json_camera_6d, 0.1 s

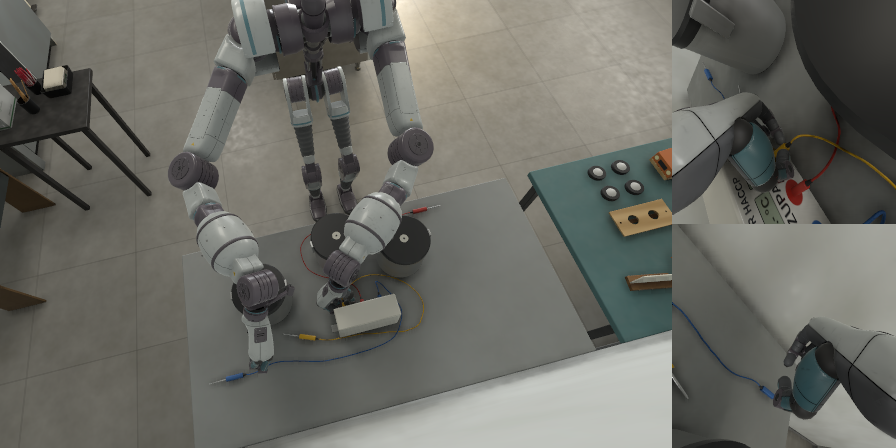R -236 379 1105, -35 52 78, 22 86 -47, 9, tips 24 37 133, 26 79 135, 9 55 93. L 30 280 1273, 51 55 66, 85 -40 -33, 1, tips 25 -43 134, 28 -72 135, 8 -56 78. Base. Camera 1305, -5 -43 -90
{"right": {"position": [-0.236, 0.379, 1.105], "rotation": [0.910, -0.007, 0.414, 0.220, 0.856, -0.469], "gripper": 0.009, "thumb": [0.024, 0.037, 0.133], "index": [0.026, 0.079, 0.135], "middle": [0.009, 0.055, 0.093]}, "left": {"position": [0.030, 0.280, 1.273], "rotation": [-0.085, -0.728, 0.680, 0.854, -0.404, -0.326], "gripper": 0.001, "thumb": [0.025, -0.043, 0.134], "index": [0.028, -0.072, 0.135], "middle": [0.008, -0.056, 0.078]}, "base": [0.000, 0.000, 0.000]}

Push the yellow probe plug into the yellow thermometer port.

{"right": {"position": [-0.236, 0.378, 1.105], "rotation": [0.910, -0.007, 0.414, 0.220, 0.854, -0.471], "gripper": 0.009, "thumb": [0.025, 0.038, 0.132], "index": [0.026, 0.079, 0.135], "middle": [0.009, 0.055, 0.092]}, "left": {"position": [0.031, 0.281, 1.275], "rotation": [-0.017, -0.653, 0.757, 0.857, -0.400, -0.326], "gripper": 0.004, "thumb": [0.025, -0.040, 0.134], "index": [0.028, -0.076, 0.135], "middle": [0.008, -0.056, 0.079]}, "base": [0.000, 0.000, 0.000]}
